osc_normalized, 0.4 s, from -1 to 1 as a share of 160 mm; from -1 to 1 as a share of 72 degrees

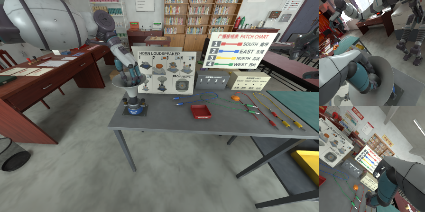R 661 -395 1144, 40 -13 -91, 91 12 39, 40, tips 22 17 145, 22 99 147, 9 54 93. L 716 232 1005, -1 2 -100, 34 94 2, 27, tips 21 -33 153, 29 -80 154, 5 -80 154. Base. Camera 252 12 1273, 74 11 -66, 14 -99 0

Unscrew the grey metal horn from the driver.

[0.000, 0.000, 0.000, 0.000, 0.000, 0.000, 0.33, 0.000, 0.000, 0.000, 0.000, 0.000, 0.000, 0.000, 0.000, 0.000, 0.003, -0.008, 0.001, 0.003, -0.005, 0.548, 0.80, 0.000, 0.000, 0.000, 0.000, 0.000, 0.000, 0.000, 0.000, 0.000, 0.000, 0.000, 0.000]
